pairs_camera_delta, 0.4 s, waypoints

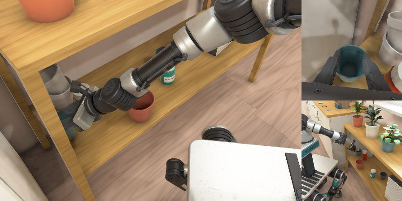R -289 60 827, -76 28 58, 22 -73 64, 51. Camera 755, 0 -66 -75

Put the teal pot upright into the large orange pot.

position x=+52 y=-39 z=-57 rotation rx=+0.0 ry=+2.5 rz=+3.3 grip=+3
